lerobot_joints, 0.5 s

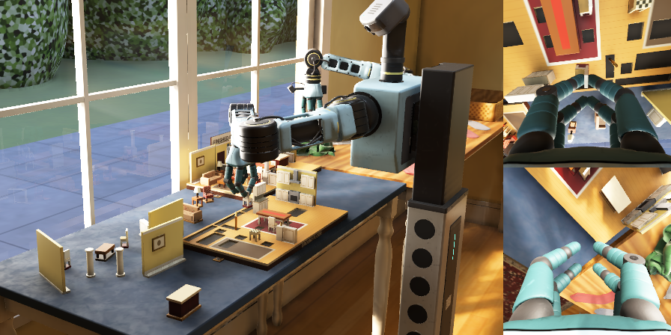R joints 94 66 -81 95 -87 102 -108, 481 -358 201, 0 0 -100, 73 -69 0, 16, tips 19 -17 131, 19 16 131, -19 16 131, -19 -17 131. L joints 75 71 -79 127 -95 89 137, 386 252 102, 1 -2 -100, 13 99 -2, 0, tips 19 7 131, 19 -9 132, -19 -5 130, -19 6 130. Torso joints 651. Base. Camera -605 1765 671, 51 -81 -27, -84 -54 1
{"right_j1.pos": 93.6, "right_j2.pos": 66.4, "right_j3.pos": -81.1, "right_j4.pos": 94.6, "right_j5.pos": -87.5, "right_j6.pos": 102.0, "right_j7.pos": -108.0, "right_grip.pos": 15, "right_thumb_x.pos": 18.6, "right_thumb_y.pos": -16.7, "right_thumb_z.pos": 131.4, "right_index_x.pos": 18.6, "right_index_y.pos": 16.0, "right_index_z.pos": 131.3, "right_middle_x.pos": -18.6, "right_middle_y.pos": 16.4, "right_middle_z.pos": 131.2, "right_ring_x.pos": -18.6, "right_ring_y.pos": -16.5, "right_ring_z.pos": 131.2, "left_j1.pos": 75.5, "left_j2.pos": 71.4, "left_j3.pos": -78.8, "left_j4.pos": 126.6, "left_j5.pos": -95.4, "left_j6.pos": 89.4, "left_j7.pos": 137.2, "left_grip.pos": 0, "left_thumb_x.pos": 18.6, "left_thumb_y.pos": 6.5, "left_thumb_z.pos": 131.2, "left_index_x.pos": 18.6, "left_index_y.pos": -9.1, "left_index_z.pos": 131.5, "left_middle_x.pos": -18.6, "left_middle_y.pos": -4.6, "left_middle_z.pos": 130.1, "left_ring_x.pos": -18.6, "left_ring_y.pos": 6.3, "left_ring_z.pos": 130.1, "t1.pos": 650.7, "forward.pos": 0.0, "left.pos": 0.0, "turn_left.pos": 0.0}

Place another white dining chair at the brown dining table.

{"right_j1.pos": 93.6, "right_j2.pos": 66.2, "right_j3.pos": -81.1, "right_j4.pos": 94.4, "right_j5.pos": -87.6, "right_j6.pos": 102.0, "right_j7.pos": -108.1, "right_grip.pos": 15, "right_thumb_x.pos": 18.6, "right_thumb_y.pos": -16.9, "right_thumb_z.pos": 131.4, "right_index_x.pos": 18.6, "right_index_y.pos": 16.4, "right_index_z.pos": 131.4, "right_middle_x.pos": -18.6, "right_middle_y.pos": 17.1, "right_middle_z.pos": 131.4, "right_ring_x.pos": -18.6, "right_ring_y.pos": -16.3, "right_ring_z.pos": 131.4, "left_j1.pos": 69.0, "left_j2.pos": 82.1, "left_j3.pos": -81.4, "left_j4.pos": 135.8, "left_j5.pos": -99.8, "left_j6.pos": 82.6, "left_j7.pos": 143.8, "left_grip.pos": 0, "left_thumb_x.pos": 18.6, "left_thumb_y.pos": -4.1, "left_thumb_z.pos": 126.2, "left_index_x.pos": 18.6, "left_index_y.pos": 9.3, "left_index_z.pos": 122.5, "left_middle_x.pos": -18.6, "left_middle_y.pos": 8.4, "left_middle_z.pos": 122.9, "left_ring_x.pos": -18.6, "left_ring_y.pos": -7.7, "left_ring_z.pos": 122.8, "t1.pos": 650.7, "forward.pos": -0.1, "left.pos": 0.1, "turn_left.pos": 0.0}
